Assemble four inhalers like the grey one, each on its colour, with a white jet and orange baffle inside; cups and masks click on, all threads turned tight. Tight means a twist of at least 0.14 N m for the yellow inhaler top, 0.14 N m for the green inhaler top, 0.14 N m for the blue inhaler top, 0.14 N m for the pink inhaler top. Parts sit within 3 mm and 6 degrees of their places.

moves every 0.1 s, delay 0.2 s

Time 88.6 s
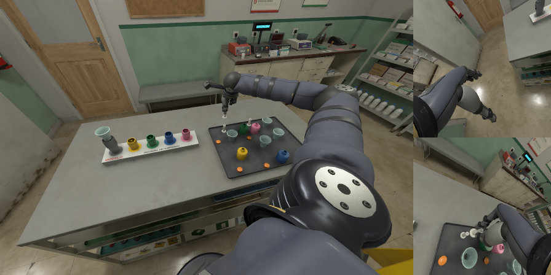C545 R519607407500600500510500599006t514532625i524550626m507555625r491541561l479540555e585553338 L355575204500600500565500424096t515512623i521394624m504394625r487393622l472396602e403579137 E459545

R447499485500495500500e467497517
R448500484500495500500
R448500484500495500500
R448501484500495500500
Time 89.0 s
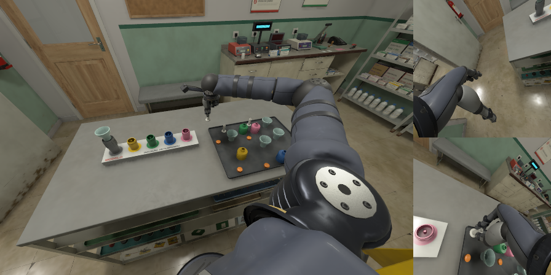C545 R496607400500600500503500600006t514532625i524550626m507555625r491541561l479540555e572552345 L355574204500600500565500424096t515512623i521394624m504394625r487393622l472396602e403579137 E459545

R447501484500495501500
R447502484500495501500e459499509
R448502484500495500500e457496507
R448502484500495500500
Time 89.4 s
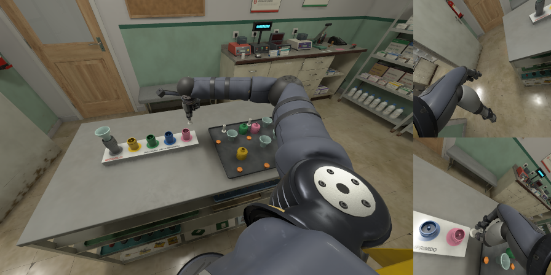C545 R474607393500600500496500600006t514532625i524550626m507555625r491541561l479540555e554552350 L355574204500600500565500424096t515512623i521394624m504394625r487393622l472396602e403579137 E459545

R447502484500495500500
R447503484500494500500
R448503484500494500500
R448504484500495501500e454502494
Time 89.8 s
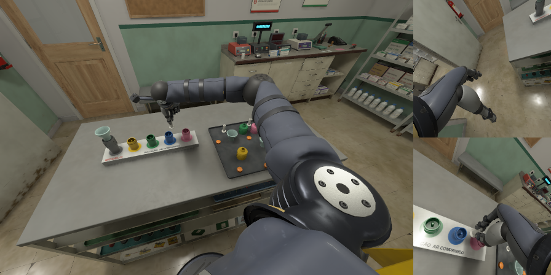C545 R451608387500600500488500599006t514532625i524550626m507555625r491541561l479540555e535553352 L355574204500600500565500424096t515512623i521394624m504394625r487393622l472396602e403579137 E459545

R448504484500495501500e453502491
R448505484500495500500e452503487
R449507484501495500500e452505484
R452507485501496501500e456505482
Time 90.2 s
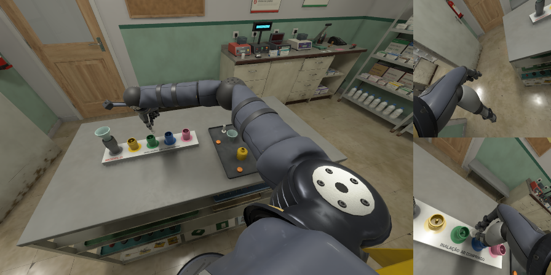C545 R428610380500600499480501598006t514532625i524550626m507555625r491541561l479540555e514554348 L355575204500600500565500424096t515512623i521394624m504394625r487393622l472396602e403579137 E459545

R458508487500496501500
R470507491500497501500
R483506495
R493504498501499500500
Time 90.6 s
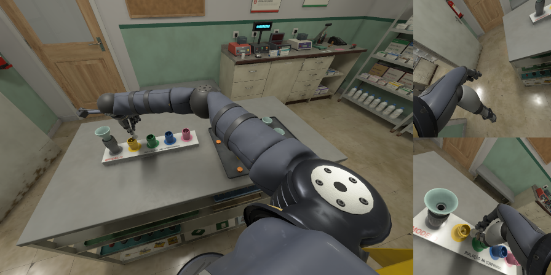C545 R411613374500600499475501597006t514532625i524550626m507555625r491541561l479540555e498557340 L355574204500600500565500424096t515512623i521394624m504394625r487393622l472396602e403579137 E459545

R497502499
R499501500
hold
hold
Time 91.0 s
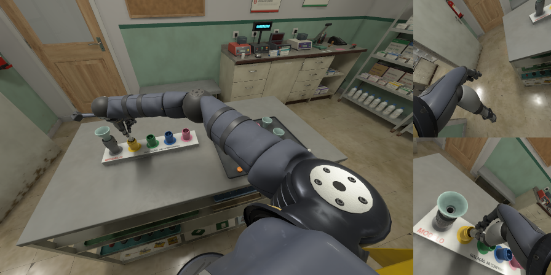C545 R408615374500600500474500597006t514532625i524550626m507555625r491541561l479540555e495558339 L355574204500600500565500424096t515512623i521394624m504394625r487393622l472396602e403579137 E459545

hold
hold
hold
hold
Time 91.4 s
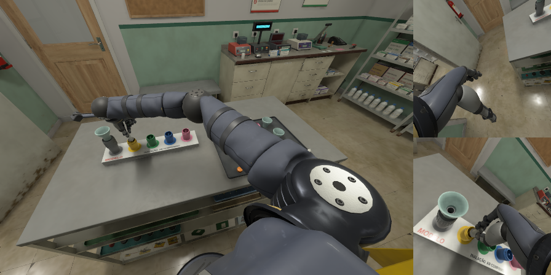C545 R408615374500600500474500597006t514532625i524550626m507555625r491541561l479540555e495558339 L355574204500600500565500424096t515512623i521394624m504394625r487393622l472396602e403579137 E459545

R500499501
hold
hold
hold
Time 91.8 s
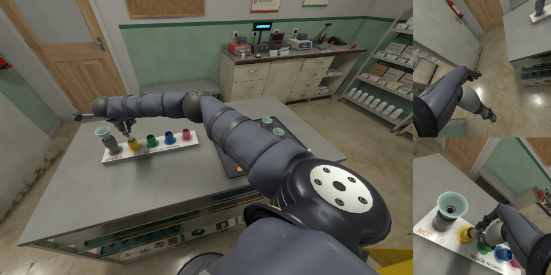C545 R408615374500600500474500597006t514532625i524550626m507555625r491541561l479540555e495558339 L355574204500600500565500424096t515512623i521394624m504394625r487393622l472396602e403579137 E459545

R500501502498500502500
R500501504496500503500
R501502503
R500504501499500501500
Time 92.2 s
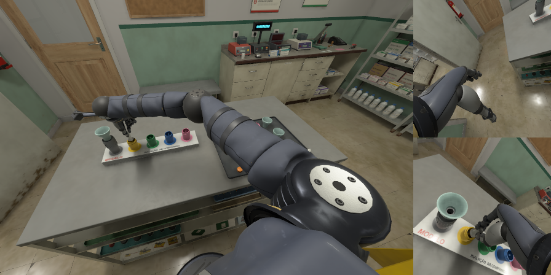C545 R408615375498600498474502596006t514532625i524550626m507555625r491541561l479540555e496558339 L355574204500600500565500424096t515512623i521394624m504394625r487393622l472396602e403579137 E459545

R500508500
R500510500
R500513500
R500515500
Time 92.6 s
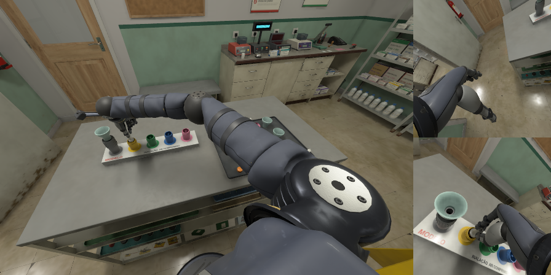C545 R408618375497600497474502596006t514532625i524550626m507555625r491541561l479540555e496560339 L355574204500600500565500424096t515512623i521394624m504394625r487393622l472396602e403579137 E459545

R501514500
R501510500
R500506500
R500504500
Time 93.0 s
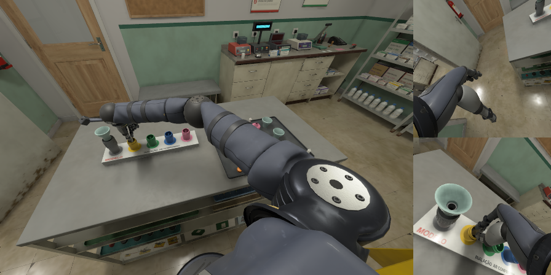C545 R408623375497600497474502596006t514532625i524550626m507555625r491541561l479540555e496563338 L355574204500600500565500424096t515512623i521394624m504394625r487393622l472396602e403579137 E459545

hold
hold
hold
R501499500t501504499i500501500m500499500
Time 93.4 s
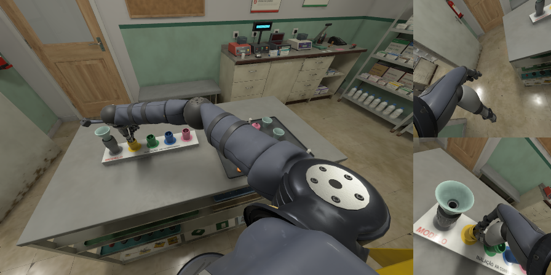C545 R408624375497600497474502596006t514532625i524550626m507555625r491541561l479540555e495563338 L355574204500600500565500424096t515512623i521394624m504394625r487393622l472396602e403579137 E459545

Rt500499500i500501500m500499500
R501498501t500498500i500502501m500502500
R501497501t500497500i500503501m500503500
R503491501t500497500i500505501m500505500
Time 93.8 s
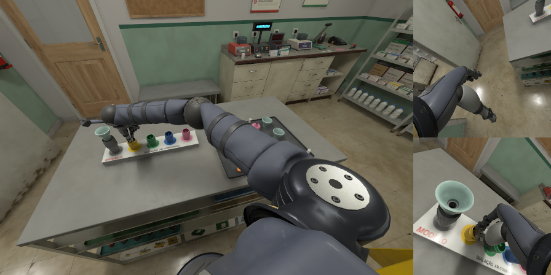C545 R408624375497600497474502596008t514530625i524550626m507555625r491541561l479540555e496563338 L355574204500600500565500424096t515512623i521394624m504394625r487393622l472396602e403579137 E459545

R508484502500501500500t500494500i500512500m500508500r500500501l500500501e508488506
R522485507500503500500t501488499i500520497m500515500r500500502l500500502
R537490512500504500500i499525497m500514500r500499503
R547494515500505500500t501495499i500516498r500499503l500500502
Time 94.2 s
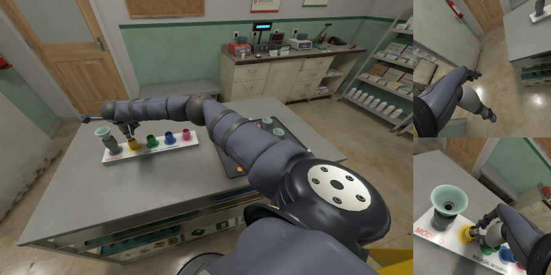C545 R415619377497600497477502597030t515522625i524565625m507568625r491541562l478540556e500560342 L355575204500600500565500424096t515512623i521394624m504394625r487393622l472396602e403580137 E459545

R551496517500505500500i500506501e544494519
R553498517499506499500i500498501r499500502l500500501e546494515 Le500498499
R553498516499506499500i500498501l501499502e545495512
R552498516500506499500l500499501
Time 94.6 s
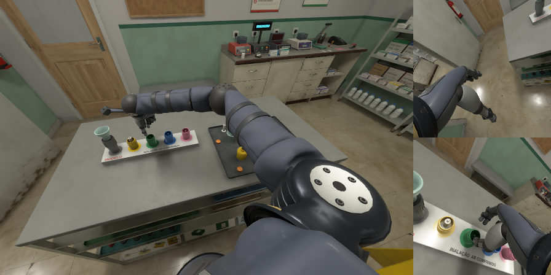C545 R433617383497600497484502599041t515519624i524576625m507574625r490540565l478540558e519557349 L355573204500600500565500424096t515512623i521394624m504394625r487393622l472396602e402579137 E459545

R553501516500506499500
R553500517500506499500l500499501
R553501517500506499500e545496500
R553501517500505500500
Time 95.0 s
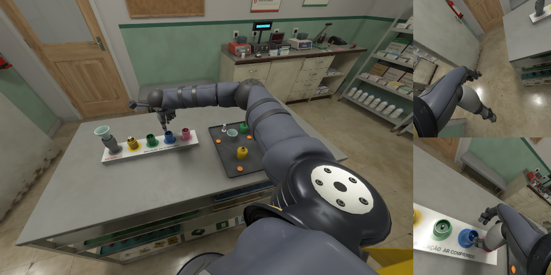C545 R459616391498600498494502600040t515519624i523575625m507574625r490540566l478539559e539556352 L355573204500600500565500424096t515512623i521394624m504394625r487393622l472396602e402578137 E459545

R553501517500505500500
R553503517500506499500
R552502517500506499500
R552502517500506499500e537498490
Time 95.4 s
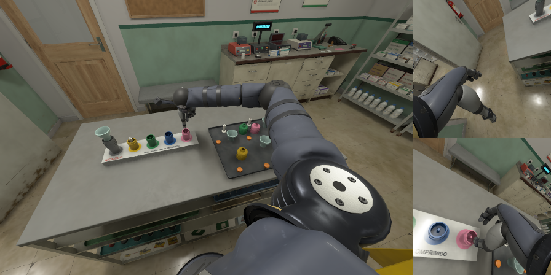C545 R479618397498600498501502600040t515519624i523575625m507574625r490540566l478539560e557557350 L355575204500600500565500424096t515512623i521394624m504394625r487393622l472396602e403579136 E459545

R553502517500506499500e535495489
R553502517500506500500
R552502516500506500500
R552503516500506499500
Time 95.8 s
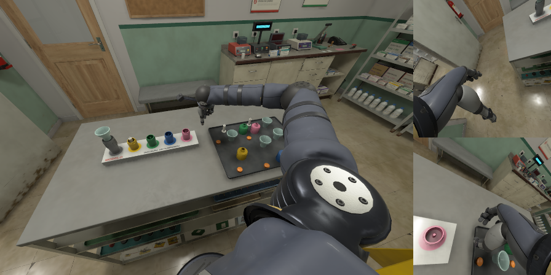C545 R504619405498600499511502599040t515519624i523575625m507574625r490540566l478539560e572556345 L355574204500600500565500424096t515512623i521394624m504394625r487393622l472396602e403579136 E459545

R552504517501506499500
R553504517501506499500
R553504517500506500500
R553504517500506500500
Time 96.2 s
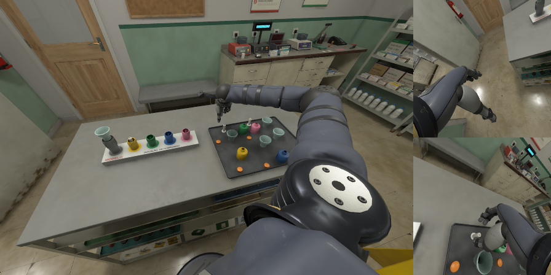C545 R524620412499600499518501598040t515519624i523575625m507574625r490540566l478539560e584556339 L355574204500600500565500424096t515512623i521394624m504394625r487393622l472396602e403579136 E459545

R553505517501506499500
R552506516501506499500
R551506516500506500500
R548507516500505500500
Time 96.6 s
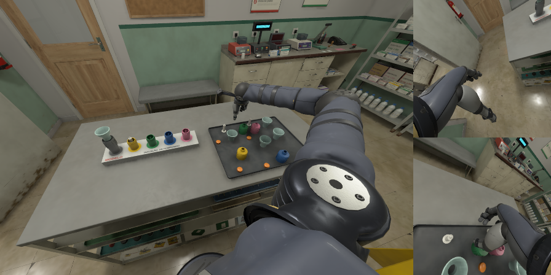C545 R547622419499600500527500596040t515519624i523575625m507574625r490540566l478539560e591556334 L355574204500600500565500424096t515512623i521394624m504394625r487393622l472396602e403579136 E459545

R543509514500505499500
R532509510501504499500
R519508506
R509504503
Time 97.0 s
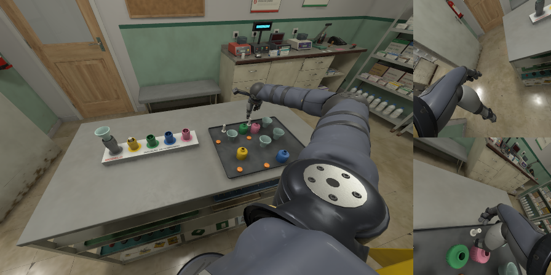C545 R566626425500600500534500594040t515519624i523575625m507574625r490540566l478539560e593557332 L355574204500600500565500424096t515512623i521394624m504394625r487393622l472396602e403579136 E459545

hold
hold
hold
hold
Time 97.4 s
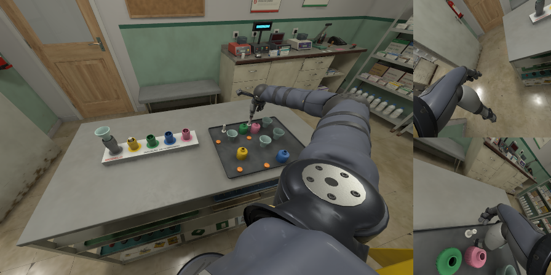C545 R567627425500600500534500594040t515519624i523575625m507574625r490540566l478539560e594557332 L355574204500600500565500424096t515512623i521394624m504394625r487393622l472396602e403579136 E459545

hold
hold
R499500499
hold
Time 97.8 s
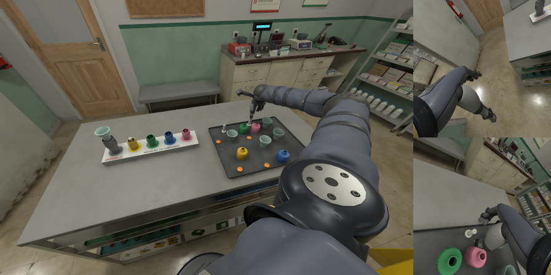C545 R567627425500600500534500594040t515519624i523575625m507574625r490540566l478539560e594557332 L355574204500600500565500424096t515512623i521394624m504394625r487393622l472396602e403579136 E459545

hold
hold
R500507500t500504500i500495500m500495500
R499514500
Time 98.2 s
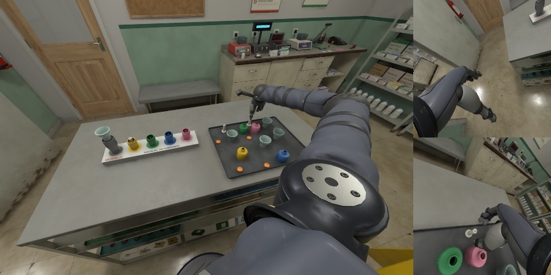C545 R567627425500600500534500594040t515519624i523575625m507574625r490540566l478539560e594557332 L355574204500600500565500424096t515512623i521394624m504394625r487393622l472396602e403579136 E459545

R499516501t500504500i500495500
R500514501t500503500i500495500m500495500
R501511500t500503500i500495500m500495500
R500508499t500503500i500495500e498498503
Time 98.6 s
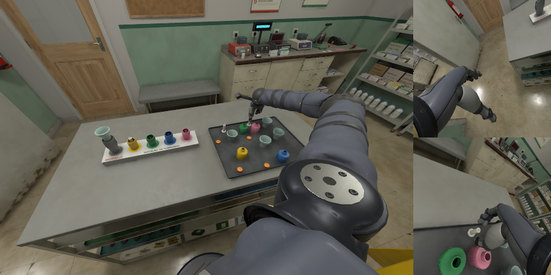C545 R567633425500600500534500594031t515523624i524569625m507569625r490540566l478539560e592558333 L355574204500600500565500424096t515512623i521394624m504394625r487393622l472396602e403579136 E459545

R500505499t500503500i500495500m500495500
Rt500503500i500495500m500495500
Rt500504500i500494500m500495500
Ri500494500m500495500
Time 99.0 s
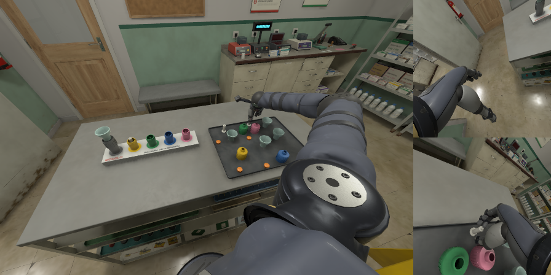C545 R567636425500600500534500594021t516526624i524562626m507562625r490540566l478539560e591558334 L355575204500600500565500424096t515512623i521394624m504394625r487393622l472396602e403579136 E459545

Rt499504500i500494500m500495500
Rt499504500i500494500m500495500
Rt500504500i500494500m500495500
Rt500504500i500495499m500495500
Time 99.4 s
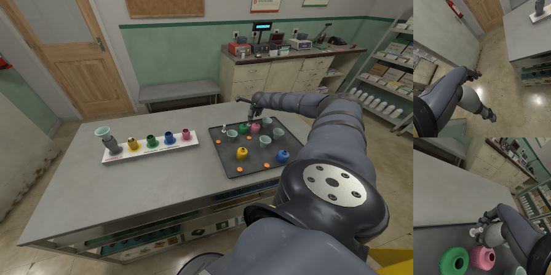C545 R567636425500600500534500594010t515531624i524555626m507556625r490540566l478539560e591558334 L355575204500600500565500424096t515512623i521394624m504394625r487393622l472396602e403579136 E459545

R499497500t500502499i500498499m500499499
R494487498t500505499i499498499m499499499r500500498l501501498
R485476495500499500500r500500497
R471472490500497500500t501506499i499497499m499497499l501500497
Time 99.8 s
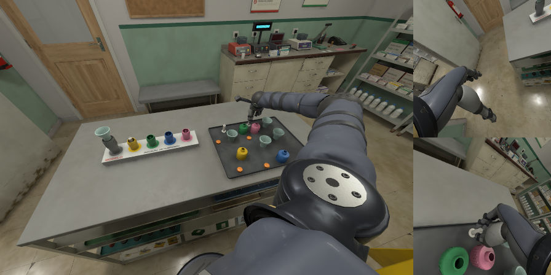C545 R566633425500600500534500594008t515531624i524553626m507555625r490540566l479539559e592557333 L355574204500600500565500424096t515512623i521394624m504394625r487393622l472396602e403579136 E459545

R460473486500496500500i499496499r500500497l500500498
R453478484499496500500
R450483484499496500500
R449486484500495500500r500501498l500501499
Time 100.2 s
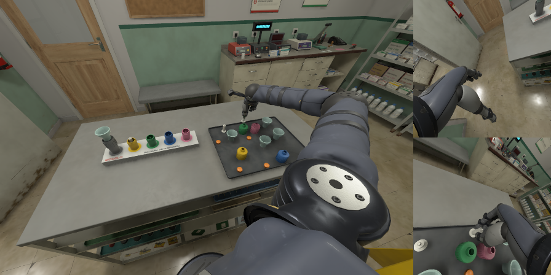C545 R550622420500600500529500596007t515532624i524553626m506554625r490540562l479539556e592556333 L355575204500600500565500424096t515512623i521394624m504394625r487393622l472396602e403579137 E459545

R449488483500495500500
R449490483500495500500e482497514
R448491482499495500500
R448492483499495500500
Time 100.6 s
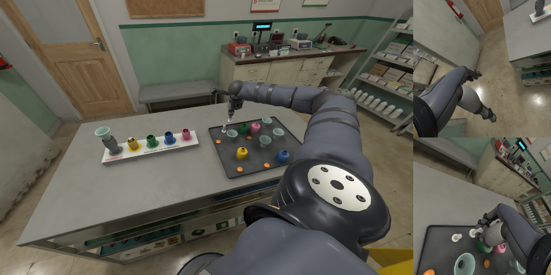C545 R529617412500600501523499597007t515532624i524553626m506554625r490541561l478540555e586555338 L355574204500600500565500424096t515512623i521394624m504394625r487393622l472396602e403579136 E459545

R448494483499495500500
R448495482500495500500
R448495482500495501500e470498514
R448495482500496501500e466496514
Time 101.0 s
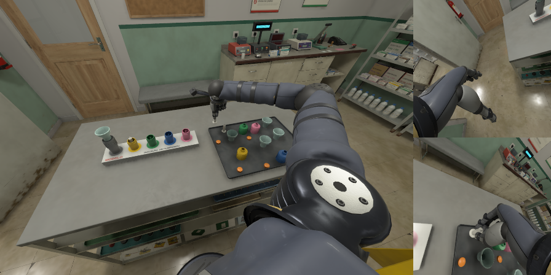C545 R506614405500600500515500599007t515532624i524553626m506554625r490541561l478540555e575555344 L355575204500600500565500424096t515512623i521394624m504394625r487393622l472396602e403579136 E459545

R448495483500496500500e464497512
R448497483500495500500e462499511
R448498483500495500500e461500509
R449498482500495500500e459500507
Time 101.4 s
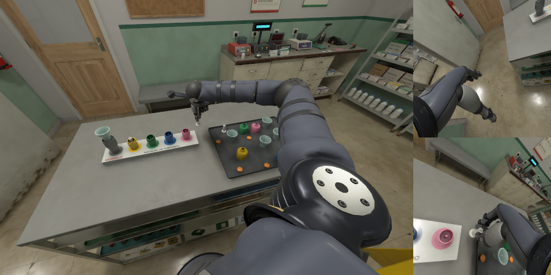C545 R484612398500600500509500600007t515532624i524553626m506554625r490541561l478540555e559554350 L355575204500600500565500424096t515512623i521394624m504394625r487393622l472396602e403579136 E459545

R448498482500495500500e458500505
R448499482500495500500e456499503
R448500482500495500500 L500500500
R448501483500495501500
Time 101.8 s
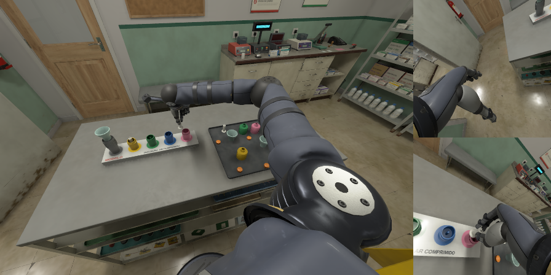C545 R459611389500600500500500600007t515532624i524553626m506554625r490541561l478540555e541554352 L355574204500600500565500424096t515512623i521394624m504394625r487393622l472396602e403579136 E459545

R449502483500495501500t500505499
R452503484500496500500
R458505486500496500500e461503491
R470506490e473501493
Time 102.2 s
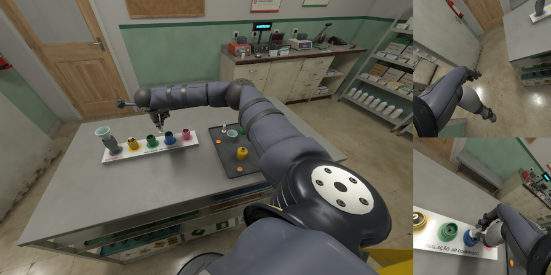C545 R439612383500600500494500600007t514532625i524553626m506554625r490541561l478540555e522556350 L355574204500600500565500424096t515512623i521394624m504394625r487393622l472396602e403579136 E459545

R483506494
R493504497500499501500
R497501499
hold
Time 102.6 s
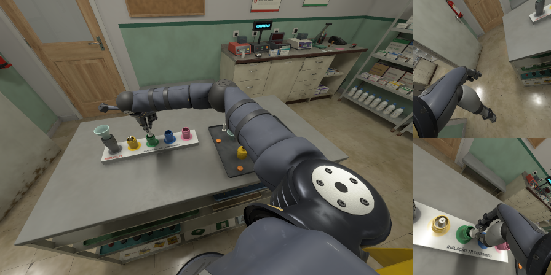C545 R430613380500600500492500600007t514532625i524553626m506554625r490541561l478540555e514555348 L355573204500600500565500424096t515512623i521394624m504394625r487393622l472396602e402578137 E459545

R499500500
hold
hold
R501500500
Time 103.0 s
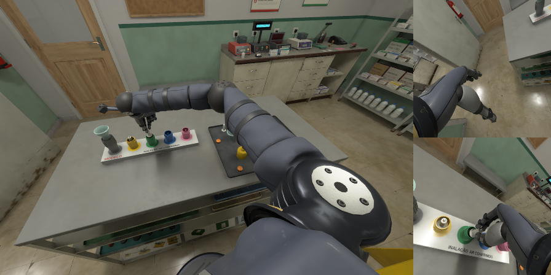C545 R430613380499600500491500600007t514532625i524553626m506554625r490541561l478540555e513555347 L355573204500600500565500424096t515512623i521394624m504394625r487393622l472396602e402578137 E459545

hold
hold
hold
R500502501501500500500
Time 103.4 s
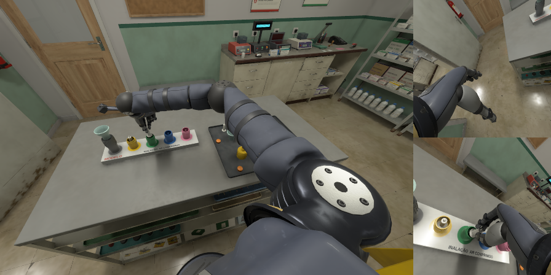C545 R430613380499600500491500600007t514532625i524553626m506554625r490541561l478540555e513555347 L355573204500600500565500424096t515512623i521394624m504394625r487393622l472396602e402578137 E459545

R500505503
R501509502
R501511501
R500514500
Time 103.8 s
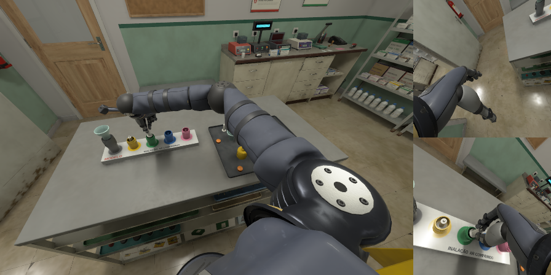C545 R430615380499600500491500600007t514532625i524553626m506554625r490541561l478540555e513556347 L355573204500600500565500424096t515512623i521394624m504394625r487393622l472396602e402578137 E459545

R500515500
R500513500
R500510500
R501507500
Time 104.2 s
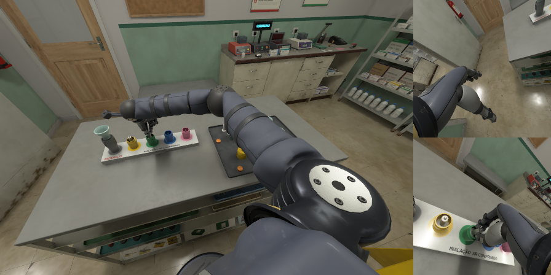C545 R430621380499600500491500600007t514532625i524553626m506554625r490541561l478540555e513559347 L355573204500600500565500424096t515512623i521394624m504394625r487393622l472396602e402578137 E459545

R501504500
hold
hold
Rt500503499i500498499m500499499
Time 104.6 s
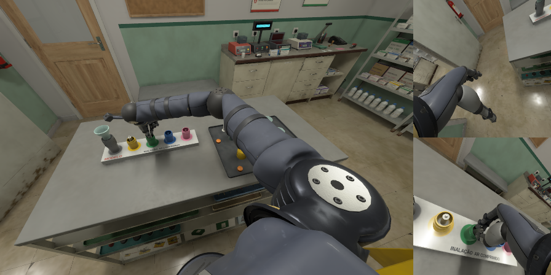C545 R430623380499600500491499600007t514532625i524553626m506554625r490541561l478540555e512560347 L355573204500600500565500424096t515512623i521394624m504394625r487393622l472396602e402578137 E459545

R501500500t500499500i500499500m500499500
R501499500t500498500i500502500m500502500
R501497501t500497500i500503500m500503500
R502491501t500496500i500504500m500505500
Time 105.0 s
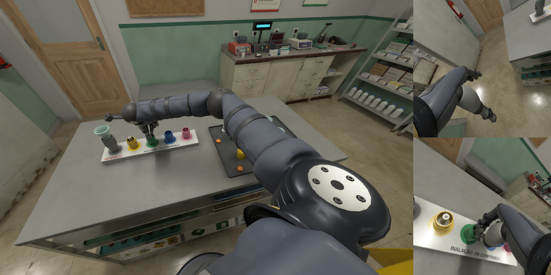C545 R430623380499600500491500600008t514531625i524554626m506555625r490541561l478540555e513560347 L355573204500600500565500424096t515512623i521394624m504394625r487393622l472396602e402578137 E459545

R506484502t500493500i501512499m500510500r500500501l500500501
R519484506t500486500i500519499m500517500r500500502l500500502e518489507
R533489510t501490500r500499503e532490509
R544493514t501496500i499510500r500499503e542492510
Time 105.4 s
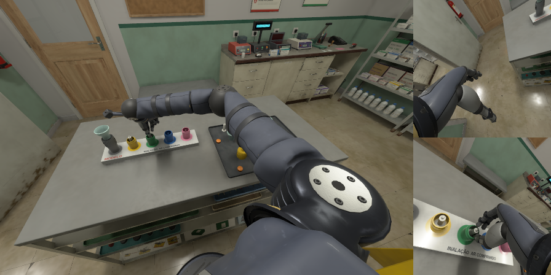C545 R434617382499600501491499600026t514523625i525565625m506565625r490541561l478540556e517557349 L355572204500600500565500424096t515512623i521394624m504394625r487393622l472396602e402578137 E459545

R549496516r500500502l500500501
R552500516r500500502
R550498516r500500502l501500501
R550501515
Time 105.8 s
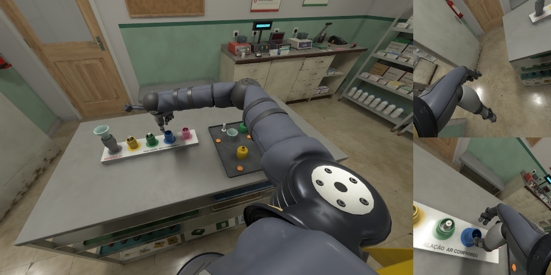C545 R454616388499600501491499600040t515519625i524575625m506574625r490540564l478540558e536555352 L355572204500600500565500424096t515512623i521394624m504394625r487393622l472396602e402578137 E459545

R550501515e546498496
R550502516l500499501e543497494
R551503516e543499491
R551504516e542500489
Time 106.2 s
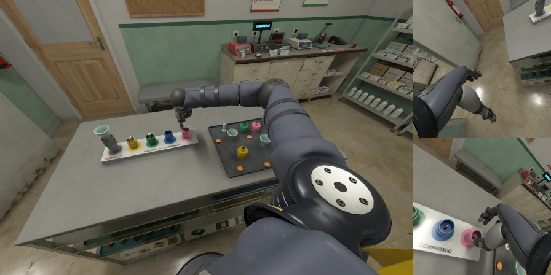C545 R478617395499600501491499600040t515519625i524575625m506574625r490540566l479540559e556555350 L355573204500600500565500424096t515512623i521394624m504394625r487393622l472396602e402578137 E459545

R550504516
R550505516
R550506516
R550507516
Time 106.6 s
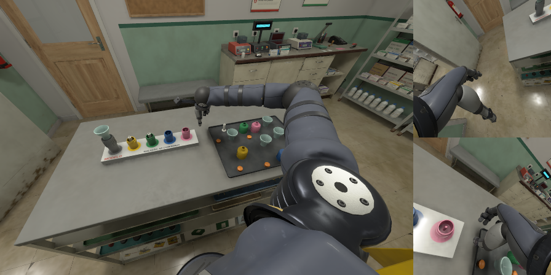C545 R497618401499600500491500600040t515519625i524575625m506574625r490540566l478539559e573555345 L355573204500600500565500424096t515512623i521394624m504394625r487393622l472396602e402578137 E459545

R549508515500500499500
R545509514
R539510512
R528511509
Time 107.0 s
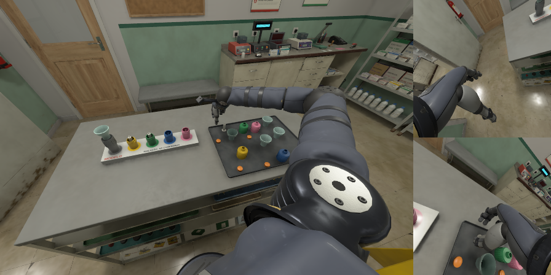C545 R518621408500600500491500600040t515519625i524575625m506574625r490540566l478539559e585556338 L355572204500600500565500424096t515512623i521394624m504394625r487393622l472396602e402578137 E459545

R517510506
R507506502
hold
R500500500
